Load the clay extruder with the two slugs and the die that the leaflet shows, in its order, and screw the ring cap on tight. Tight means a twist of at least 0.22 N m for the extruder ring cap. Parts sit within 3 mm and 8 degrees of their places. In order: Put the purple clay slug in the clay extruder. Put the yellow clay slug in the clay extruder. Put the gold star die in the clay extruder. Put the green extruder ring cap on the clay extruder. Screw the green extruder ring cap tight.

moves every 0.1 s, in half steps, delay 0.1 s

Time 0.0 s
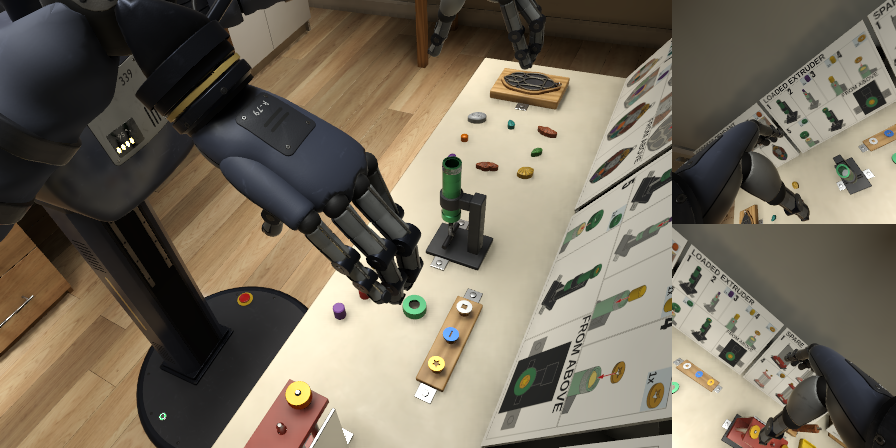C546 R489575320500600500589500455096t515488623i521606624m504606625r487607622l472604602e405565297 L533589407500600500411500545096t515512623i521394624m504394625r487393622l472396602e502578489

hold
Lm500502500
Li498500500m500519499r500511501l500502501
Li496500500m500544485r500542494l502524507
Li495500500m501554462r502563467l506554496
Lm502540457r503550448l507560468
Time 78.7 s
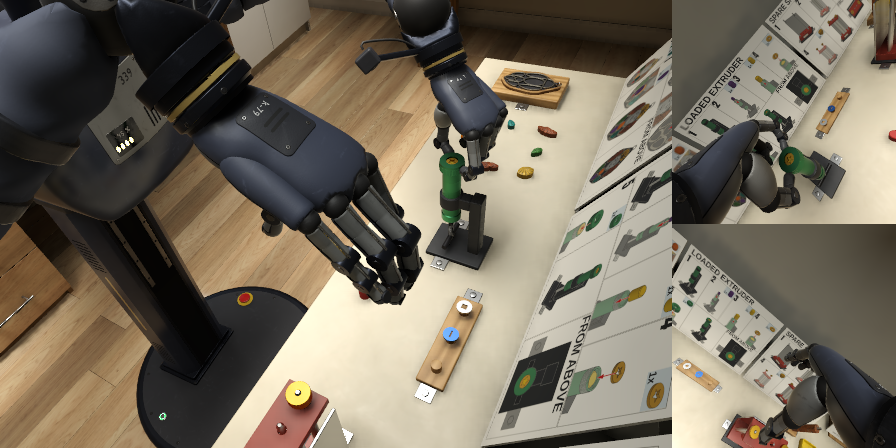C546 R489575320500600500589500455096t515488623i521606624m504606625r487607622l472604602e405565297 L527627397500600500448500585018t518478608i527434609m507455563r490458556l478458551e499577497

hold
hold
L500500500t503484492i495520488
Lt502487494i495519488
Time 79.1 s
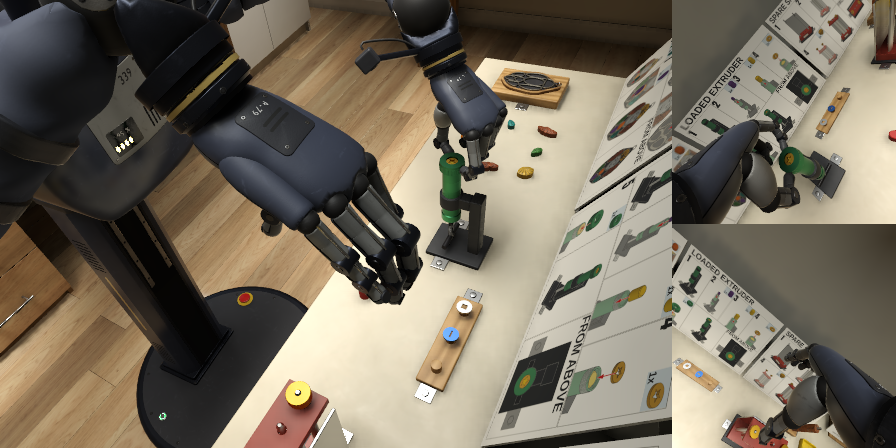C546 R489575320500600500589500455096t515488623i521606624m504606625r487607622l472604602e405565297 L526627397500600500448500585018t518478608i526434609m507455563r490457556l478458551e499577497

Lt502496498i500505498
Lt500502500i508497501
Lt498503500i508494502
Lt498505501i504494501
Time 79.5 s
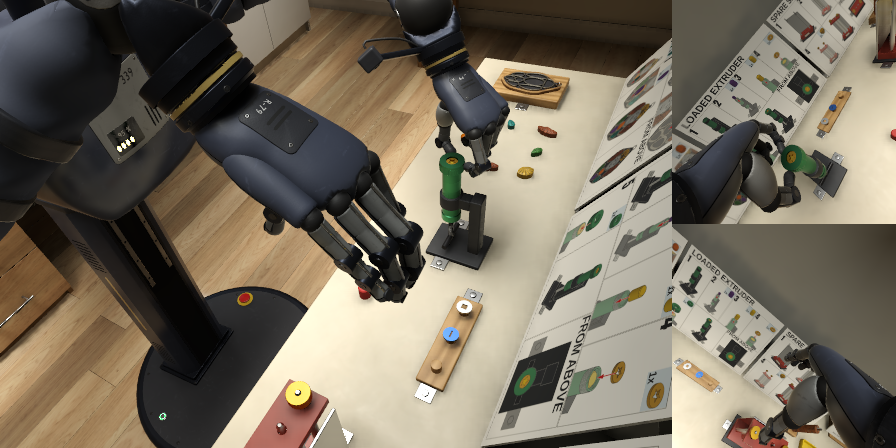C546 R489575321500600500589500455096t515488623i521606624m504606625r487607622l472604602e405565297 L527627398500600500447500585017t519477608i524435608m507455563r490457556l478458551e499577497

Lt499505500i503495500
Lt499504499i498492500m500501505r500500503l501502502
Lt499501499i494493500m500500506r500501504l501503503
Lt499499499i492496499m500500507r500502507l500502506
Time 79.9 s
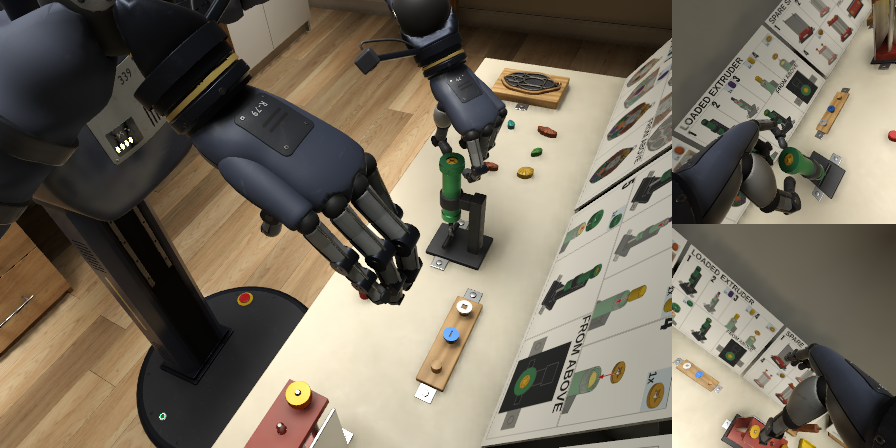C546 R489575320500600500589500455096t515488623i521606624m504606625r487607622l472604602e405565297 L526627397500600500448500585027t517483608i525427609m507456566r490458558l479460552e499577497

Lm500500506r500501504l500501505
L498498500i496500499m500501505r500499503
L489500496500502500500r500500502l501500502
L481500494500504500500
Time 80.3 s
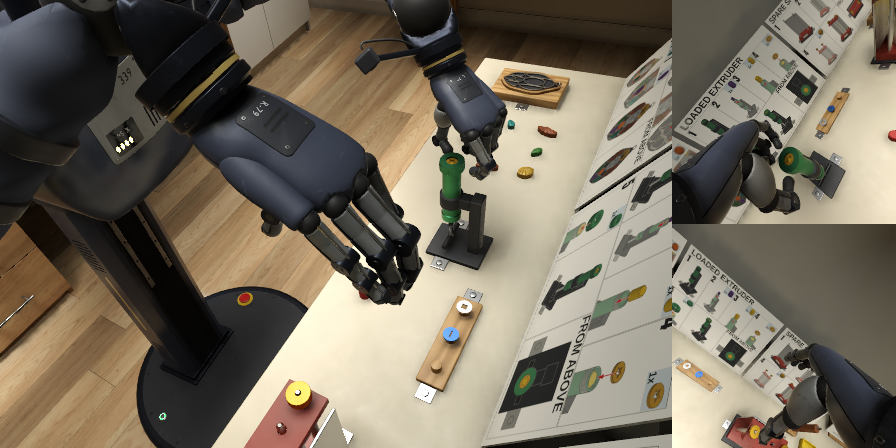C546 R489575320500600500589500455096t515488623i521606624m504606625r487607622l472604602e405565297 L526627397500600500448500585027t516482607i518424608m507457573r490458563l478461558e499577497

L483500495500504500500l500500502
L492500499r500501501
Lr500501501
Lr500501501
hold
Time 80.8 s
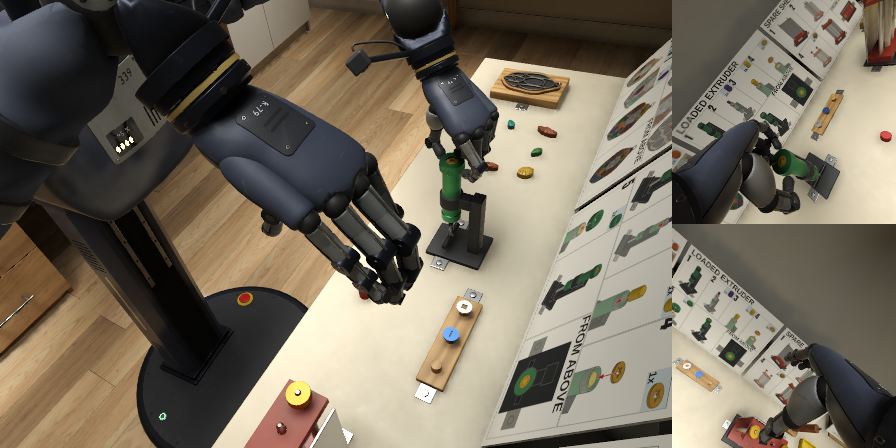C546 R489575320500600500589500455096t515488623i521606624m504606625r487607622l472604602e405565297 L523627396500600500450500586026t516482607i517424608m507457574r490460565l478461560e499578497

L498500500
hold
Lt501495500i500504500
Li500505500
Li500505500
Lt500499499i501505500
Lt499503499i500505500
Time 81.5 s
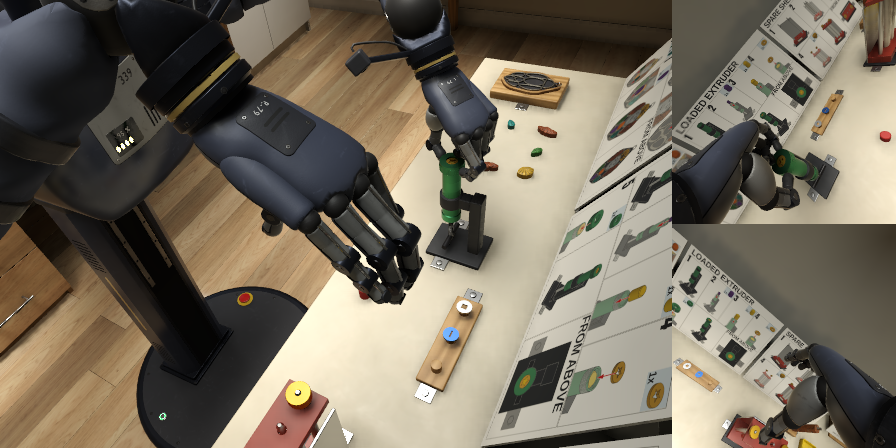C546 R489575320500600500589500455096t515488623i521606624m504606625r487607622l472604602e405565297 L523627396500600500450500586020t517478607i517429608m507457574r490460566l478461560e499578497

Lt499500499i500503499
Lt500491498i501509496m500500498r500499498l501499498
Lt501484495i503515492m500500497r500500497
Lt501486496i502513494m500500497l501500497
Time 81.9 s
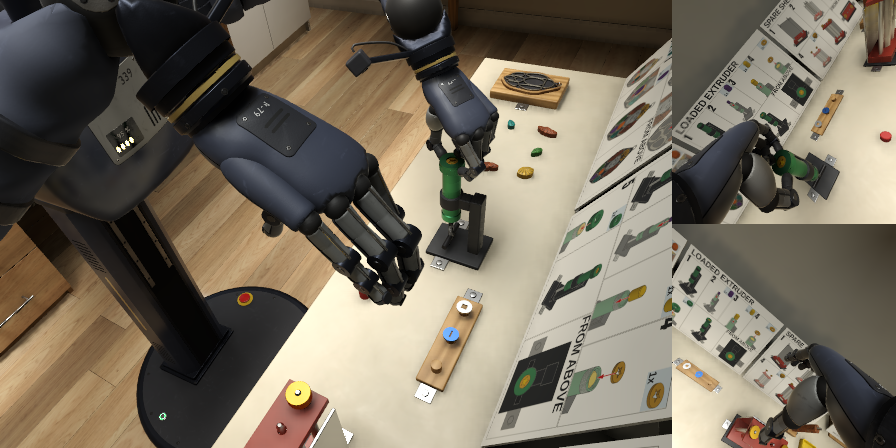C546 R489575320500600500589500455096t515488623i521606624m504606625r487607622l472604602e405565297 L523627396500600500450500586018t516478606i517432607m507457573r490460564l479461559e500578497

Lt501485495i503515493m500500497r500500497l501500497
Lt501484495i503516492m500500497r500500497
Lt502481493i504519491m500500497r500500497l500500498
Lm500500497r500500497l500500498
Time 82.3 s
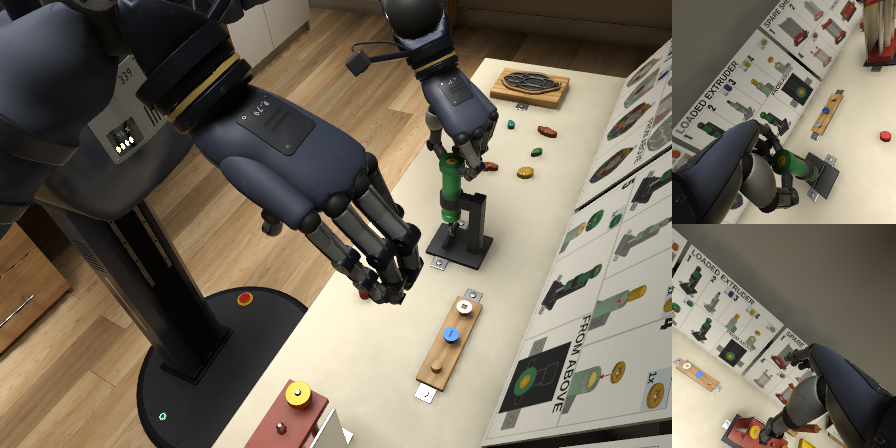C546 R489575320500600500589500455096t515488623i521606624m504606625r487607622l472604602e405565297 L523627396500600500450500586018t516477607i517432608m507457569r491460561l479460555e499577497

L500500500498504500500
L498500498498524500500m500500497r499499498l500499498
L496500497500546500500
L496500497500558500500
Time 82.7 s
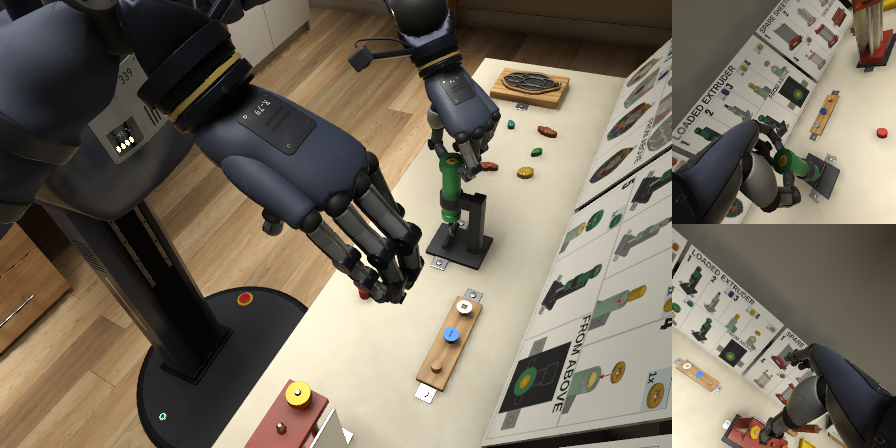C546 R489575320500600500589500455096t515488623i521606624m504606625r487607622l472604602e405565297 L524627397500600500459500591018t520477607i519431608m507457565r490460558l479460553e499578498

L498500498500558500500m500499498r500499499l500499498
L498500500500558500500
L498500500500556500500
L498500500500536500500t495482492m500499499r500499499
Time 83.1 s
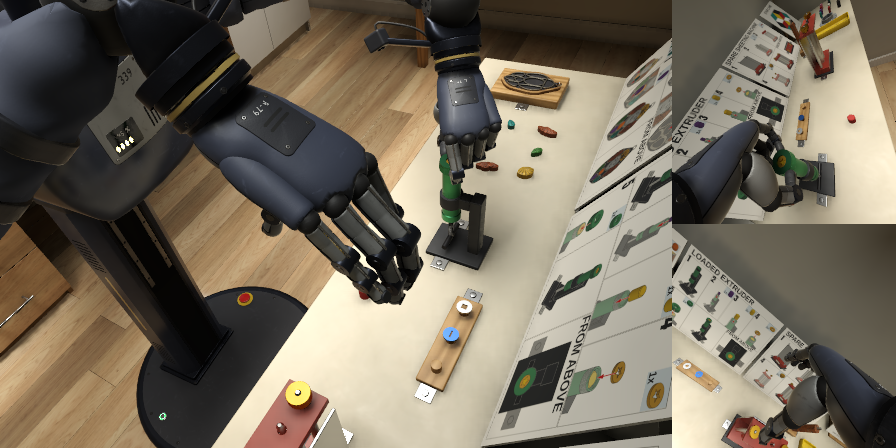C546 R489575320500600500589500455096t515488623i521606624m504606625r487607622l472604602e405565297 L523627396500600500499500600018t522477607i519432608m507456563r490459557l478459551e500582496

hold
L502500500498504500500
hold
L502500500500502500500
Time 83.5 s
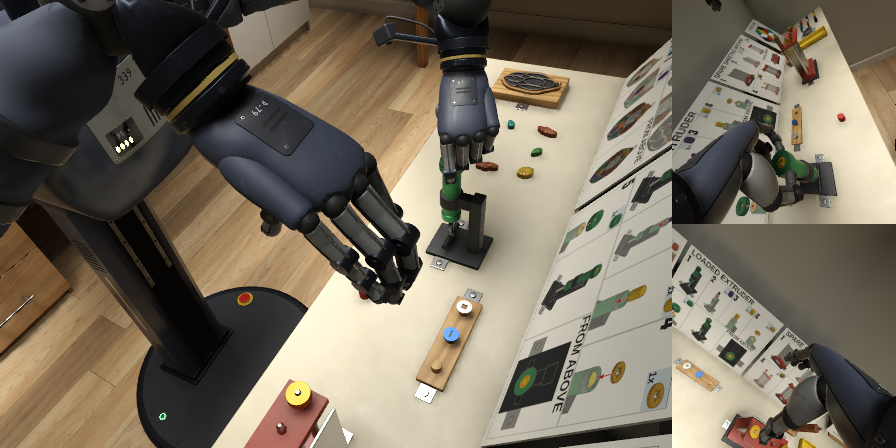C546 R488575320500600500589500455096t515488623i521606624m504606625r487607622l472604602e405565297 L523627396500600500510500600018t523477607i520432608m507455562r490458556l478459551e501583494

Lt496486495i501515493r500499500
Lt498495498i500505498
Lt500501500i500499500r500501500
Lt500502500i500498500r500501500
Lt499504500i500496500
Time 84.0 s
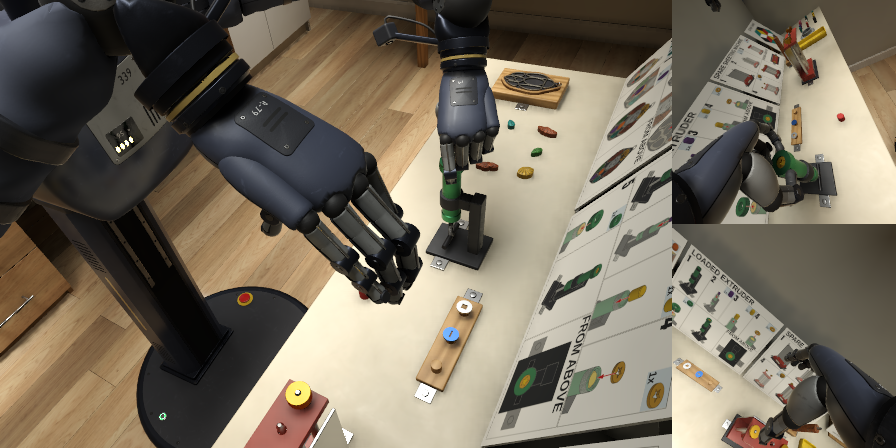C546 R489575320500600500589500455096t515488623i521606624m504606625r487607622l472604602e405565297 L523627396500600500510500599019t523477607i519431609m507455562r490458556l478459551e501583494

Lt499505500i500496500
Lt496507500i498491499m500501505r500500503l500500503
Lt496504500i498494499m500502507r500501504l500501503
Lt496502500i498496499m500501508r500501507l501502506
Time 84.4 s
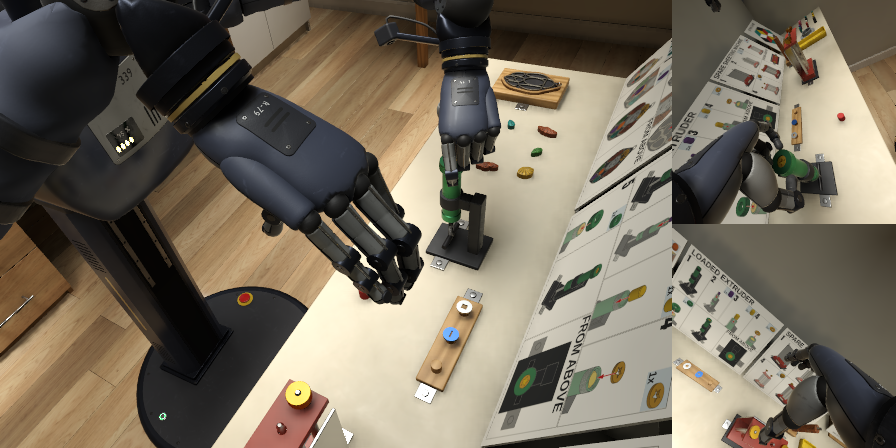C546 R489575320500600500589500455096t515488623i521606624m504606625r487607622l472604602e405565297 L523627396500600500510500599029t520484607i518424608m507456565r490458558l478459552e501584494

Lt497500500m500500506l500501503
Li499500500m500500505r500500504l500500503
Ll500500502
Lr500500502
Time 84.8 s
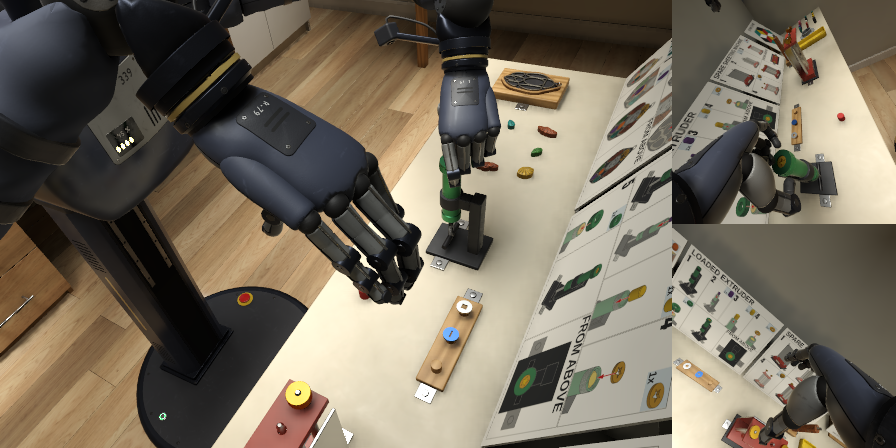C546 R489575320500600500589500455096t515488623i521606624m504606625r487607622l472604602e405565297 L523627396500600500510500599030t517484607i517422608m507457573r490459564l478460557e501584494

hold
Ll500500501
L500496500e500492498
L500476502e500484498
L498452502500498500500e498474502
L491438502500488500500
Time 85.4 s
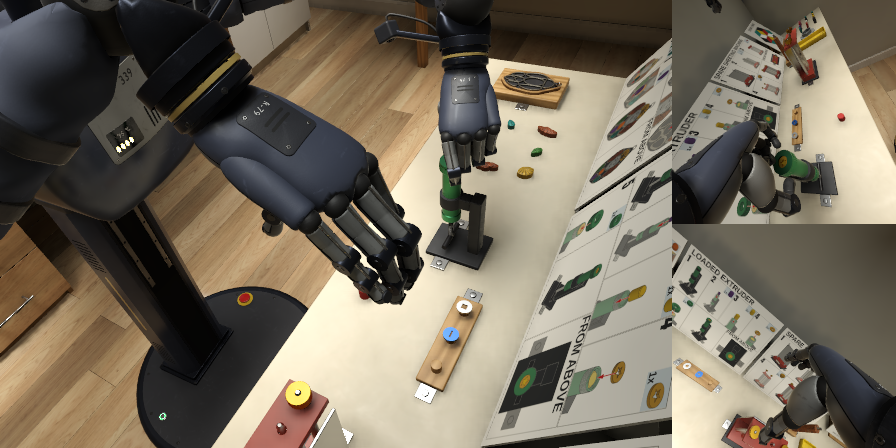C546 R489575320500600500589500455096t515488623i521606624m504606625r487607622l472604602e405565297 L523625396500600500511500599030t516484607i516422608m507457574r490459566l478460559e501582494

L487434504500478500500
L483436503500470500500
L481444505500466500500
L478450506500464500500
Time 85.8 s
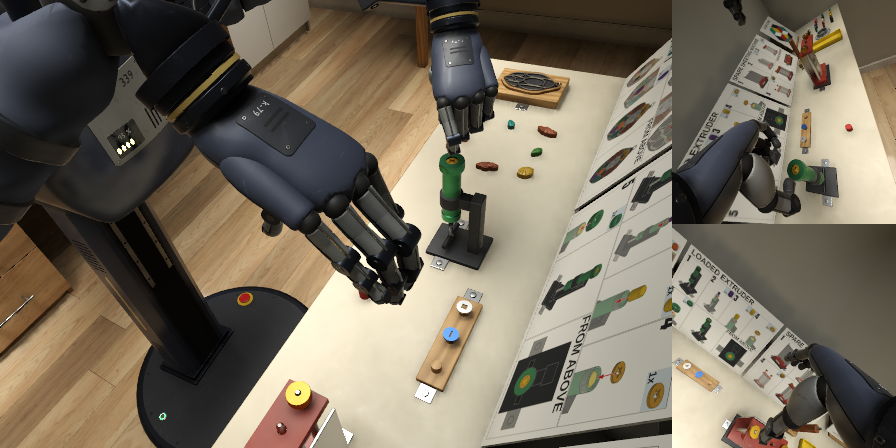C546 R489575320500600500589500455096t515488623i521606624m504606625r487607622l472604602e405565297 L521611396500600500496500600030t516484607i516422608m507457574r490459566l478460559e500575496

L481454505500466500500
L483460503500472500500
L487468502500480500500
L493484503502488500500
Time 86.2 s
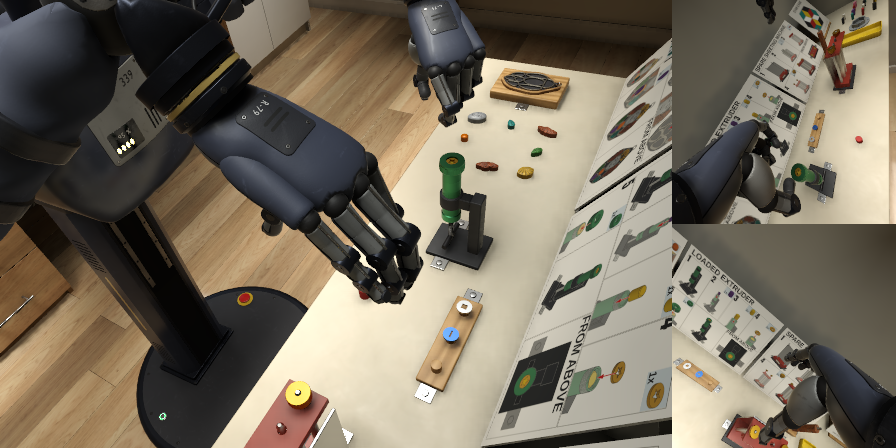C546 R489575320500600500589500455096t515488623i521606624m504606625r487607622l472604602e405565297 L517602397501600500472501596030t516484607i516422608m507457574r490459566l478460559e497569498

L498494502
hold
hold
hold
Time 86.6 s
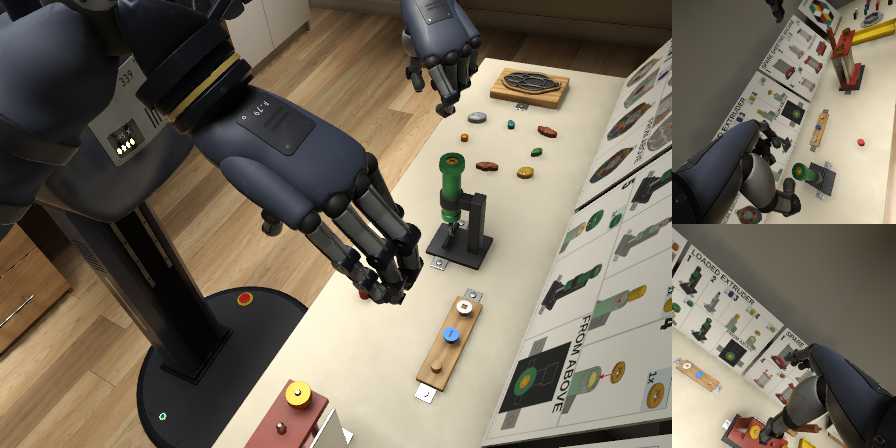C546 R489575320500600500589500455096t515488623i521606624m504606625r487607622l472604602e405565297 L516599398500600500467500594030t516484607i516422608m507457574r490459566l478460559e497567498

hold
hold
hold
hold
